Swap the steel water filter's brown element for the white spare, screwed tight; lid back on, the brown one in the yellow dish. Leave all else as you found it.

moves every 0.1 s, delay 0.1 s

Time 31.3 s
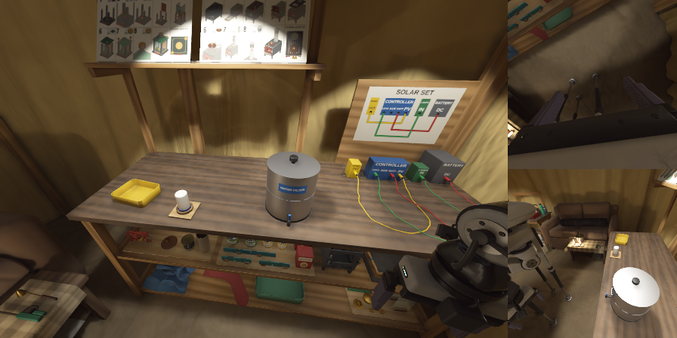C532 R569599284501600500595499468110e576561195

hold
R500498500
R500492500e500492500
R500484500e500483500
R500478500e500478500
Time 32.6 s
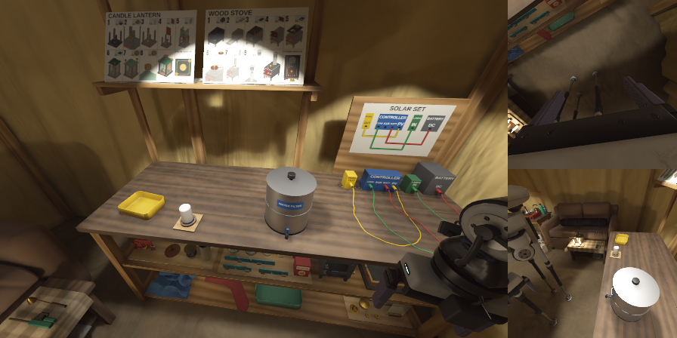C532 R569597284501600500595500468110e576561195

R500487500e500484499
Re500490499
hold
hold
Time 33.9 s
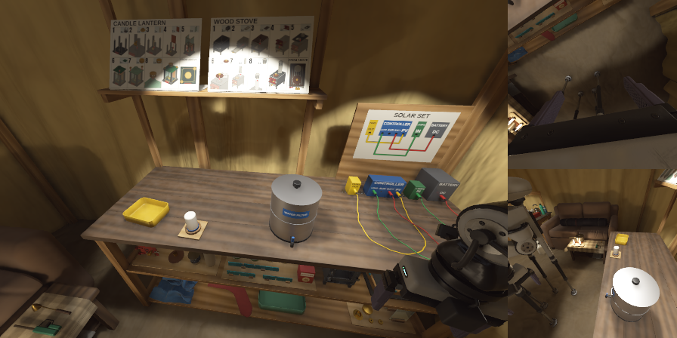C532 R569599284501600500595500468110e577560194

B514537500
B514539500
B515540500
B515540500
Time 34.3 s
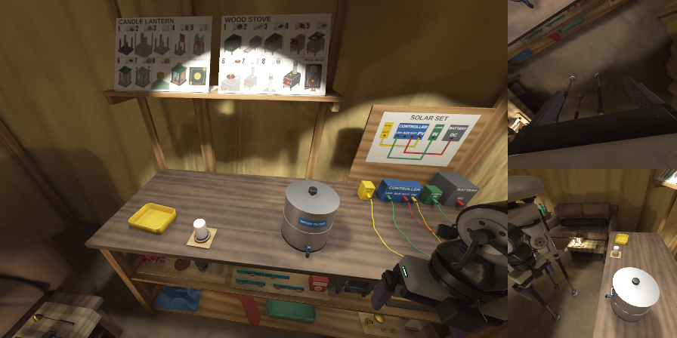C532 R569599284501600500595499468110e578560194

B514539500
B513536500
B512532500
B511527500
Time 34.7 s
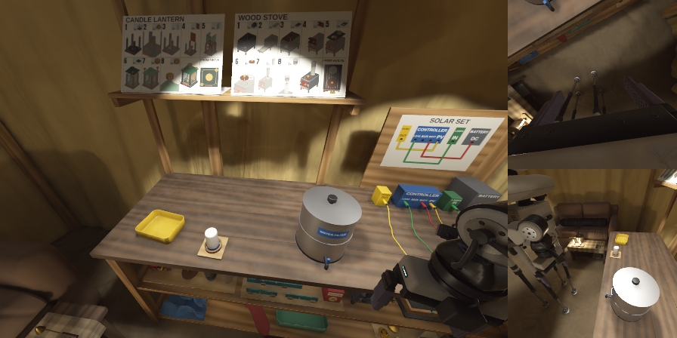C532 R569599284501600500595499468110e578560194

B509522500
B506517500
B504510500
hold
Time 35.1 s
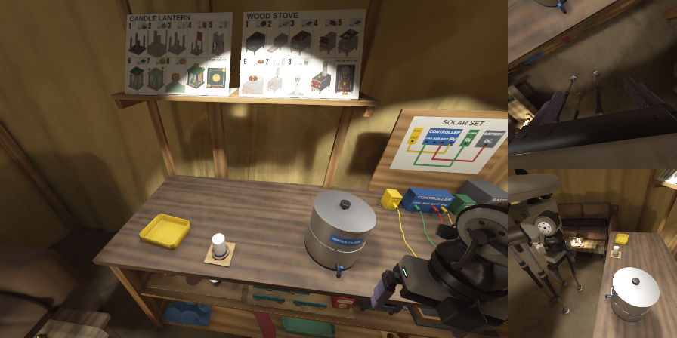C532 R569599284501600500595499468110e577560195

hold
hold
hold
hold
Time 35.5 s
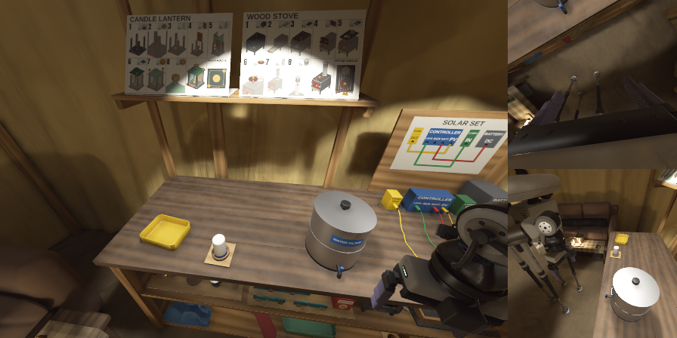C532 R569599284501600500595499468110e576560195

hold
hold
R501499510500503500500
R502499522500507501500
R504499535500510501500
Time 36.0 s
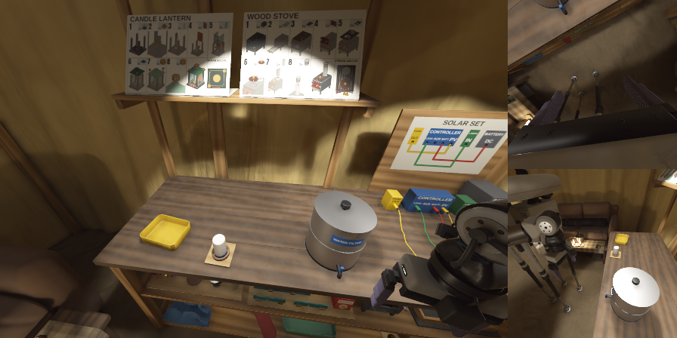C532 R569599285501600500594500466110e577560197

R505498544500513500500
R505497548500514500500e513479546
R505498548500515500500e510480546
R505498548500515499500e508484547
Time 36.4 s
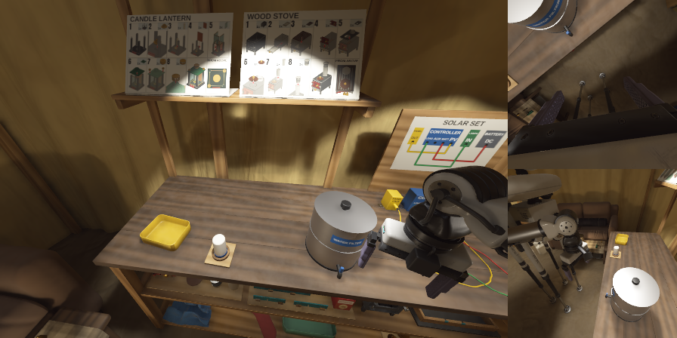C532 R571598303499600500587500450110e583552214

R506497549500514499500e507490548
R506497550501514499500e510504549
R505498549501515500500e508507549
R505499549500515500500
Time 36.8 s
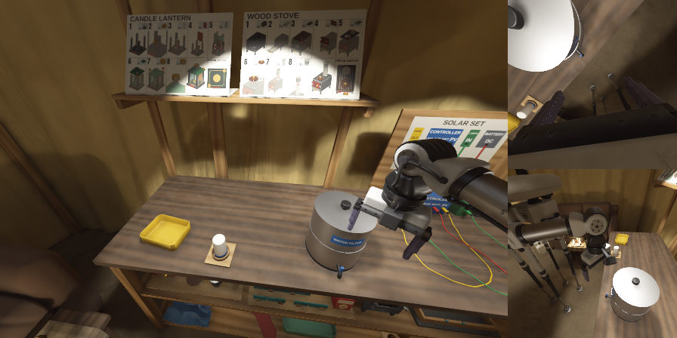C532 R574597324500600500573500432110e587549235

R506498548500515499500
R506498548500515499500
R506498549501514500500
R505498548501514500500
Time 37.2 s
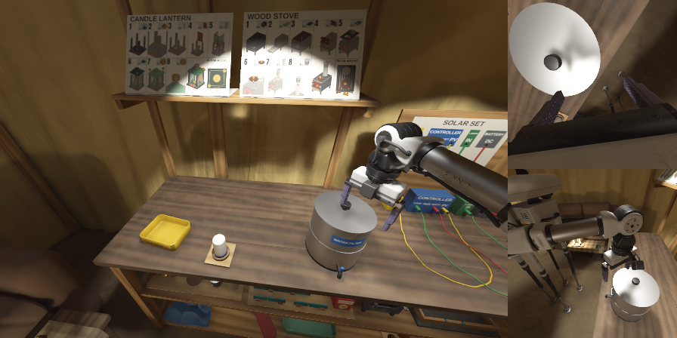C532 R576596345500600499556499417110e586548256

R505499544500513499500
R504499532500510499500
R503499519501506499500
R502500510501503500500
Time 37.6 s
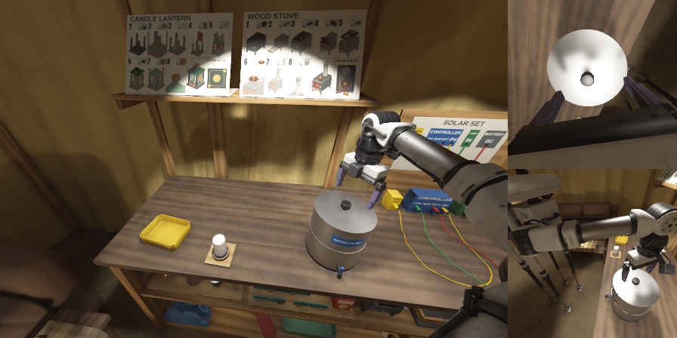C532 R578595364500600499540499408110e582549274

R501500506500502500500
hold
R500500502
hold
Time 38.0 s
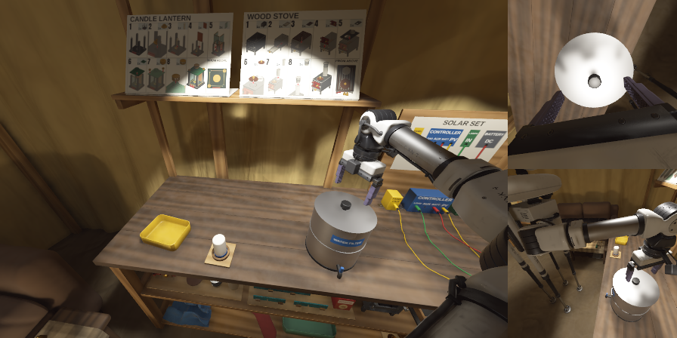C532 R578595367500600500537500407110e581549277

hold
hold
R498511498500500500460
R496522496501500500460
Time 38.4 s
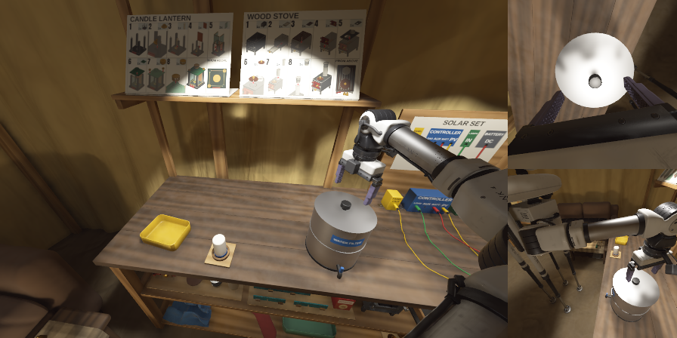C532 R578595367500600500537500407110e581549278

R496527496501500500460
R497527497500500500460
R498525499500500500471
R499520500500500500500
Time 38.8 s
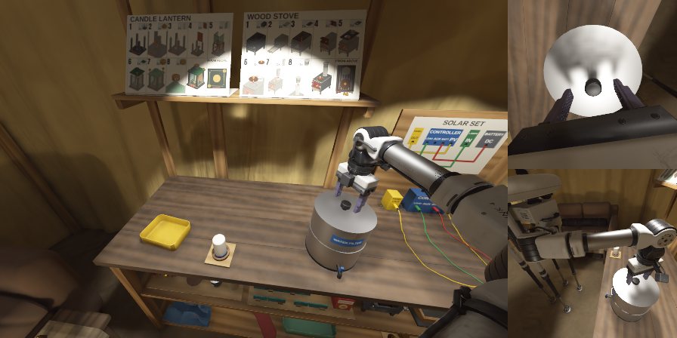C532 R576607366500600500537500407067e583554275

R500511500
R500503500
hold
R500499500500500500460
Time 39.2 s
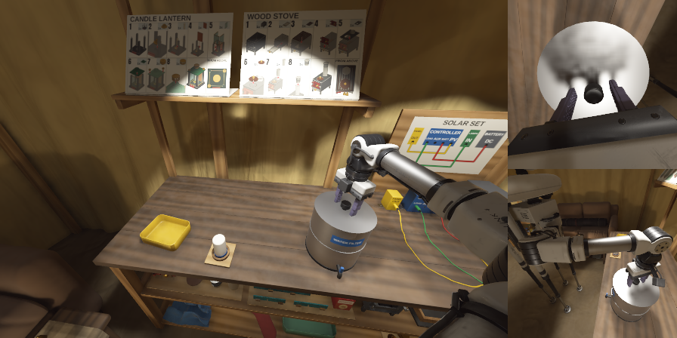C532 R576611366500600500537500407060e584556275

R500499500500500500460
R500500500500500500460
R500500500500500500468
hold
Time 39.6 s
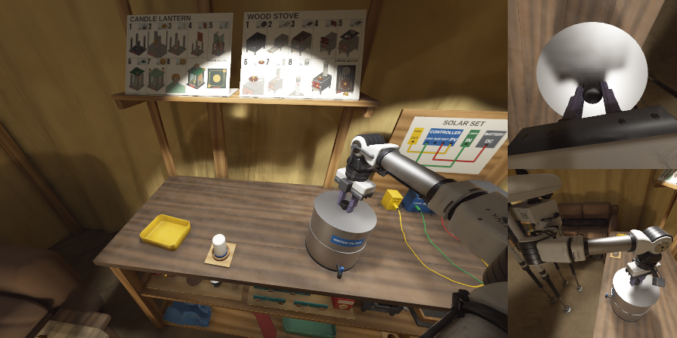C532 R576611366500600500537500407031e584556275

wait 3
R497489501
R492478502
R476477505
R460484508
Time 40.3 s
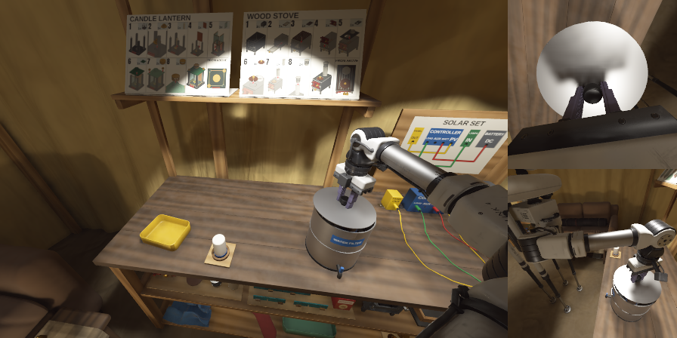C532 R574605366500600500536500407031e583554276

R450492511e488489517
R448498511e487491519
R448500511e489502522
R448500511e490511526
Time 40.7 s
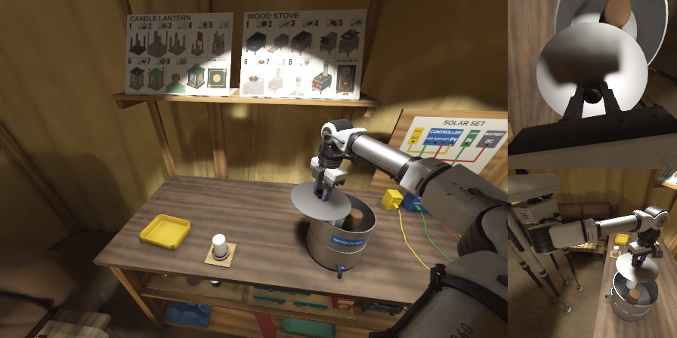C532 R552603371500600500536500407031e579550283

R448501511
R449503511
R455515509
R464529507
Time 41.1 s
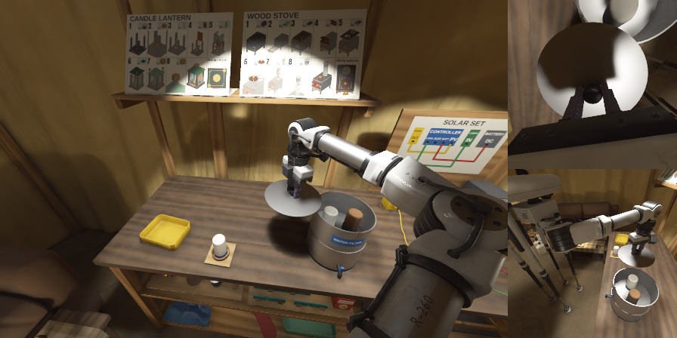C532 R530604375500600500537500407031e573552294

R475542505500500500500
R483548503
R486550502
R486550502
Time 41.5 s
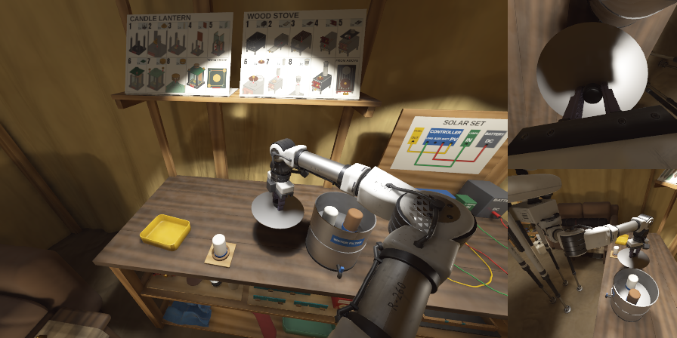C532 R520623377500600500536500407031e570559301

R486550502
R486549502
R488549502
R491547501
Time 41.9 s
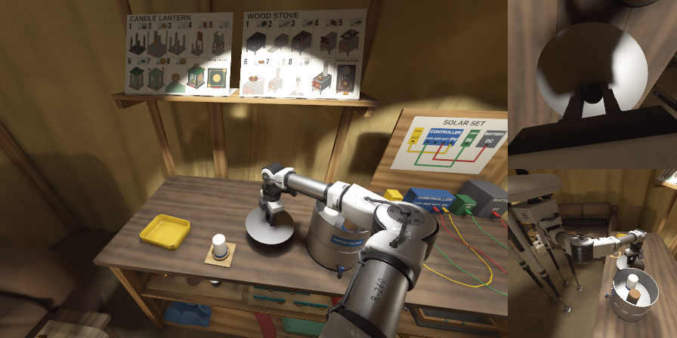C532 R514646379500600500536500407031e568570307

R495537500
R498525500
R500516500
R500512499500500500531
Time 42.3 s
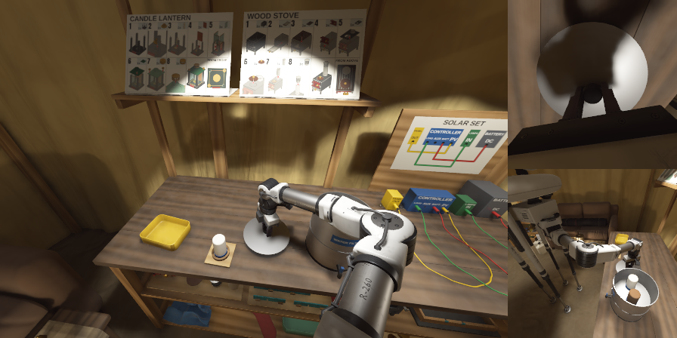C532 R512661379500600500536500407031e566579310

R500506500
hold
hold
hold
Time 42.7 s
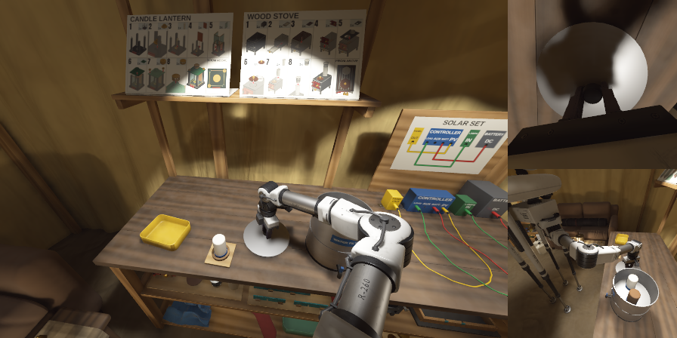C532 R512663379500600500536500407038e566581310

hold
hold
hold
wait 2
R501488500500501500504
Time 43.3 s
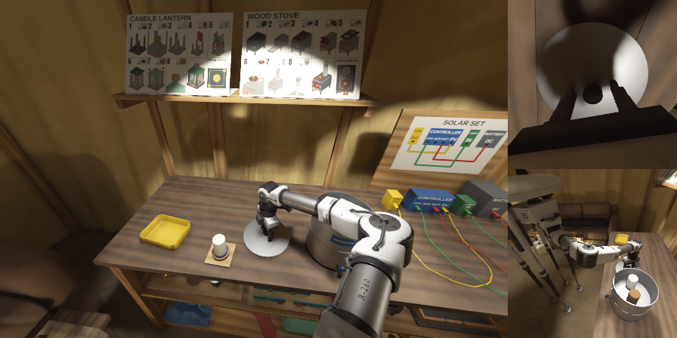C532 R512663379500600500536500407062e566581310

R501474500500504500500
R504460500500517500500
R506453498500531500500
R508454498500543500500
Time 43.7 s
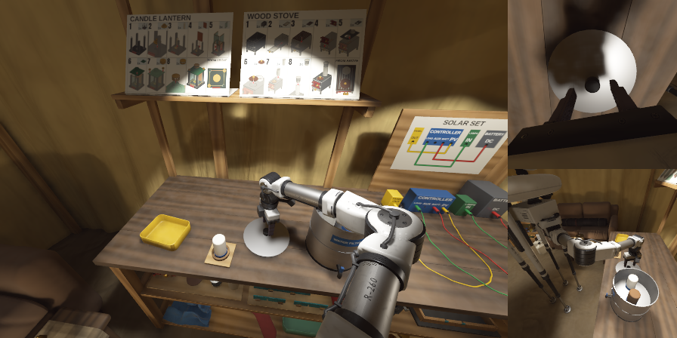C532 R513650379500600500519500402066e567575309

R510460498499550499500
R511463498499553499500
R512464498500554500500
R515466497500554500500
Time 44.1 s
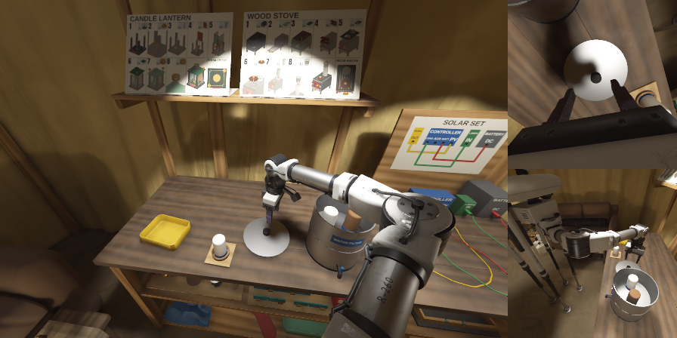C532 R517633378500600500447500415066e568563305

R518468496499554500500
R521470496499554499500e506484485
R524472495500554499500e509492485
R527473495500554499500e511497484
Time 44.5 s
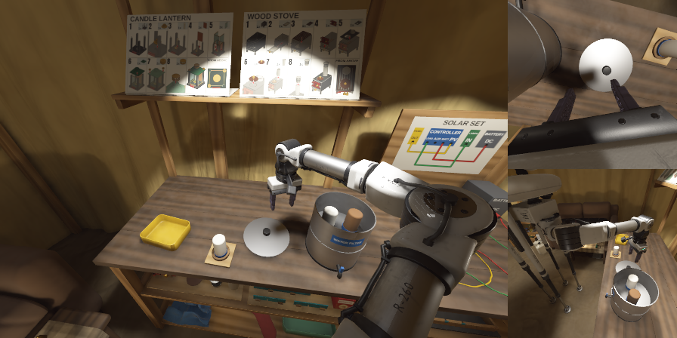C532 R525619376500600500402500481066e570554299

R528475494500554500500e511501486
R529479494499554500500e511501485
R531484494499554499500e507493484
R533489493500553499500e508496484
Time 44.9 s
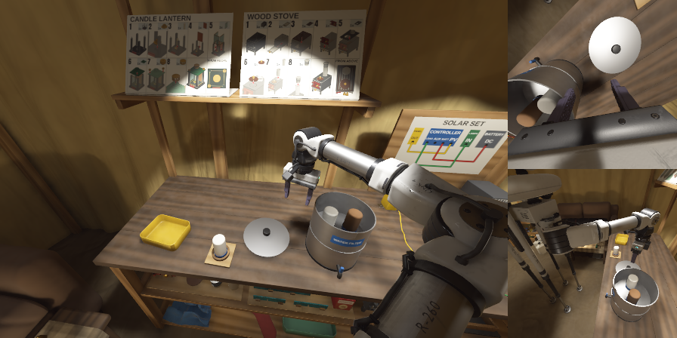C532 R538609374499600500419500559066e575553291

R535493492500553499500e511502483
R537496492499554500500
R537498492499554500500
R537498492500554499500e508501484
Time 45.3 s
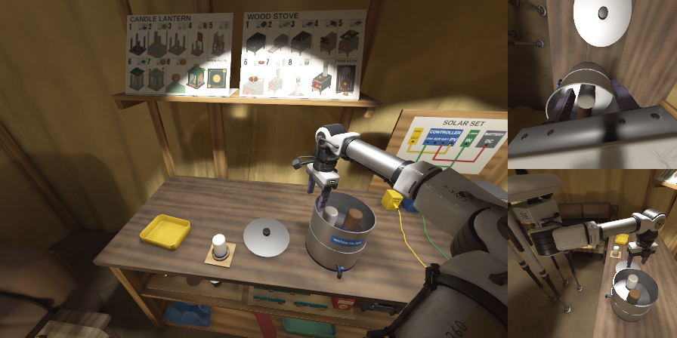C532 R553606370499600500487500599066e579552284

R537497492500553499500e509506486
R537498492500553500500
R535498492499550500500
R526498494499537499500
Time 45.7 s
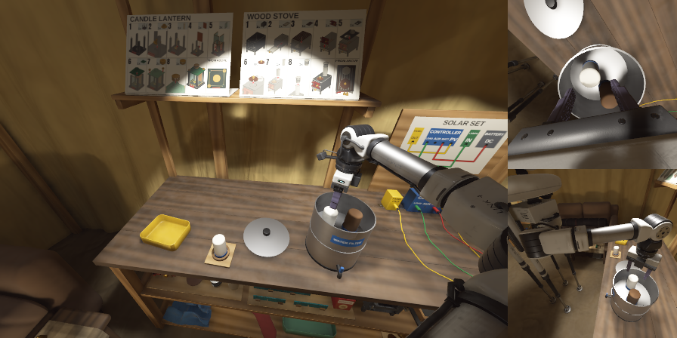C532 R570605367499600500563500578066e582552277

R515499497500523499500
R508500499500513500500
R505500499500507500500
hold
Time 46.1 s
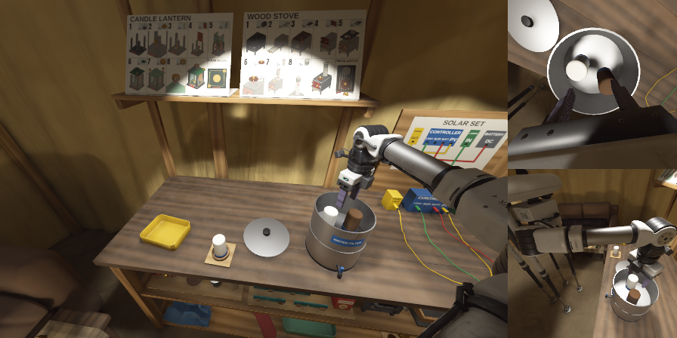C532 R576604365500600500584500554066e582549275

R501500500500501500500
R501500500500501500500
hold
hold
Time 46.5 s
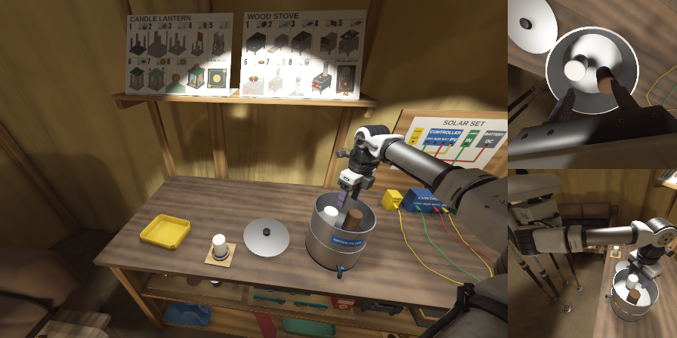C532 R577604365500600500586500552066e582549275

hold
R507505499500503500500
R515511498500506500500
R522517497500508500500
R523521496500509500500
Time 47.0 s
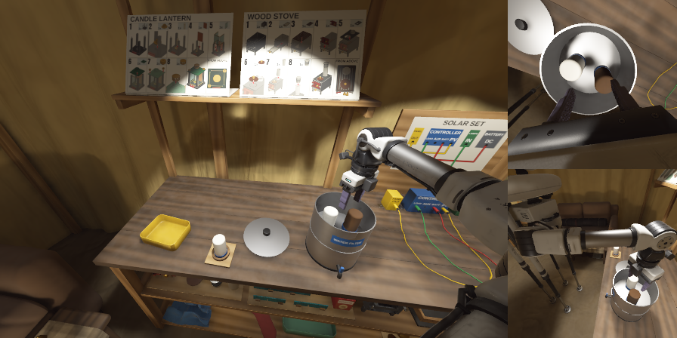C532 R580606365500600500588500548066e583550274

R515523497500509500500
R506524499500507500500
R501525500500504500500
R500524500
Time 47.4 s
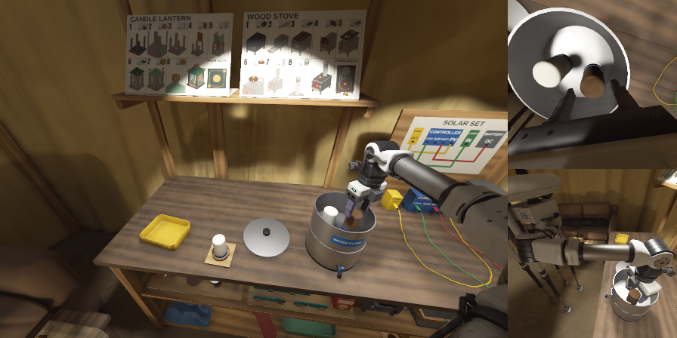C532 R587616364499600500593500537066e585555273

R499521500
R500516500
R500509500
hold
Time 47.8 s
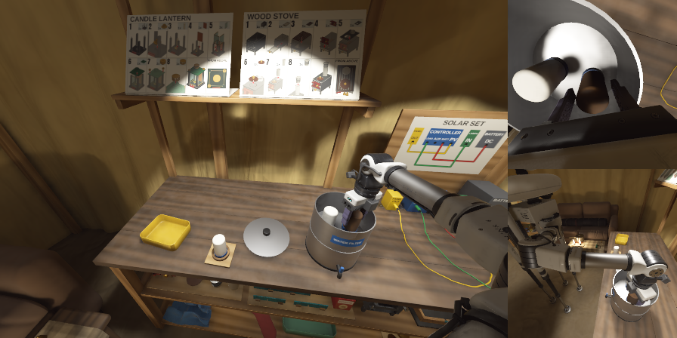C532 R587625364500600500594500535066e586559273

hold
R500500500500500500460
R500500500500500500460
R500500500500500500460
hold
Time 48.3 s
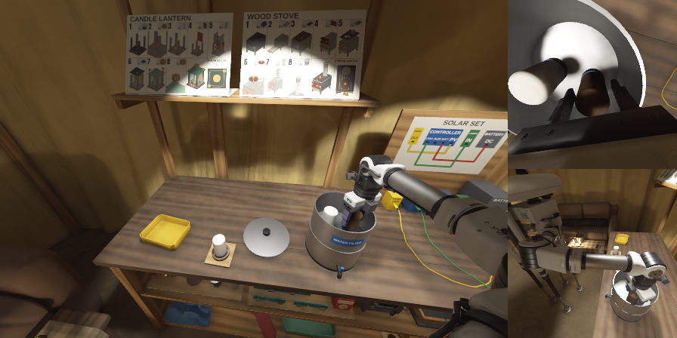C532 R587626364500600500594500535066e586559273

R500500500500500500460
R500500500500500500460
R500500500500500500490
R500500500500500500490
R500500500500500500490
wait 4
R500499500500492500500
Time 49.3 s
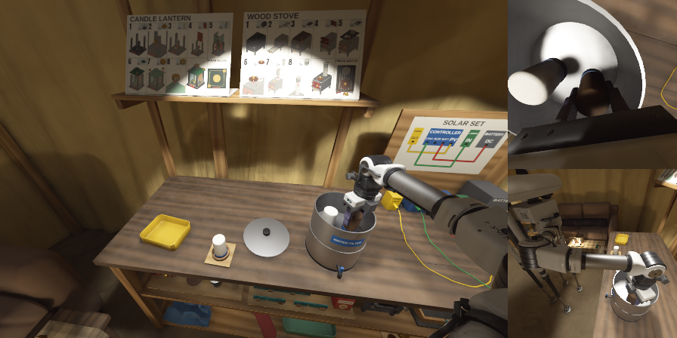C532 R587626364500600500594500535047e586559273

R500499500500482500500
R500499500500465500500
R500499500500451501500
R500499500500445501500
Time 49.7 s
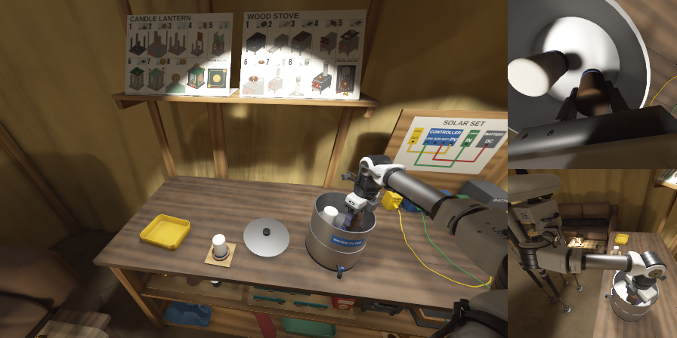C532 R587626364500600500580500560047e586560273

R499499500500445501500
R499499500500445501500
R499499500500445502500
R499499500500445502500
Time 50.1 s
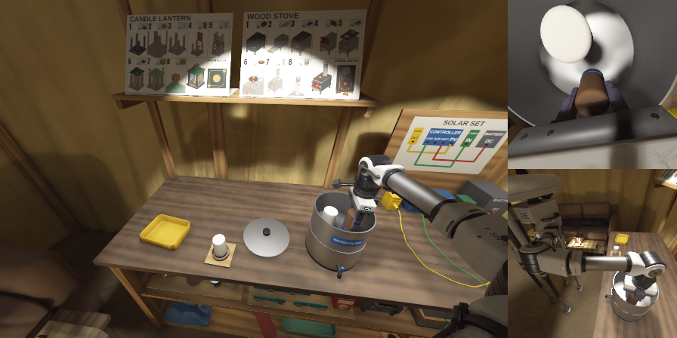C532 R587626364501600500510500599047e587563273

R500499500500445501500
R500499500500444501500e502511500
R499499500500444501500
R499499500500445501500
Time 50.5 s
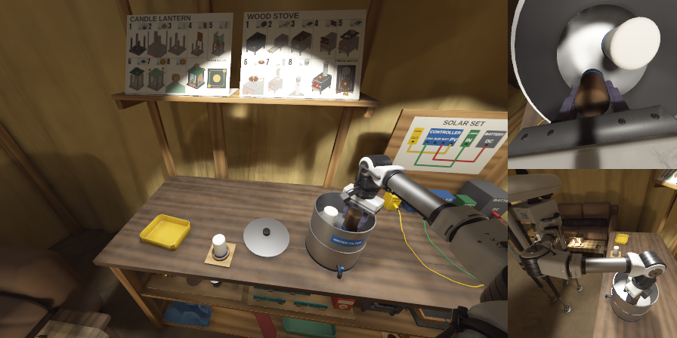C532 R587626364501600500433500574047e588567273

R499499500500445501500
R499499500500445501500
R499499500500445502500
R499499500500445502500
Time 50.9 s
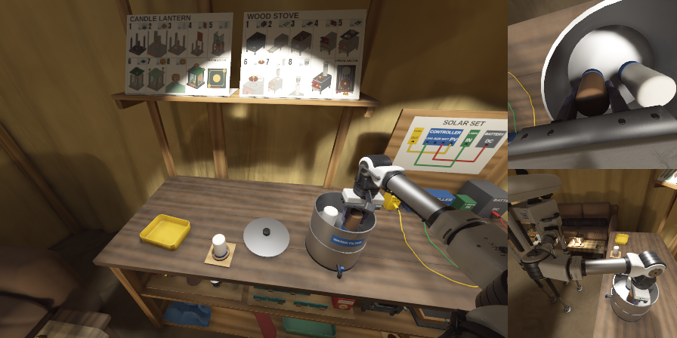C532 R587626364501600500400501501047e588569273

R499499500500444501500
R499500500500444502500
R499500500499445502500
R499500500499445501500
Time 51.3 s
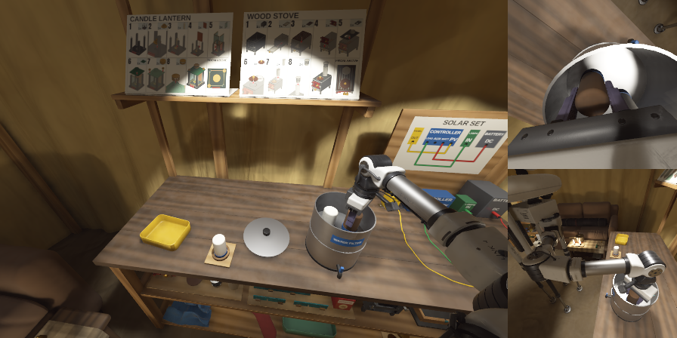C532 R587626364501600501433501426047e589571273

R499500500499445501500
R499500500499445502500
R499500500499445502500
R499500500499445501500
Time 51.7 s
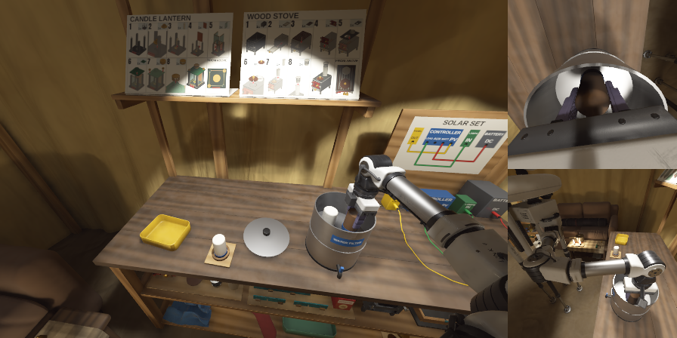C532 R587626364501600501509501400047e589573273

R499500500499444501500
R499500500499444501500
R499500500499447501500
R499500500499456501500
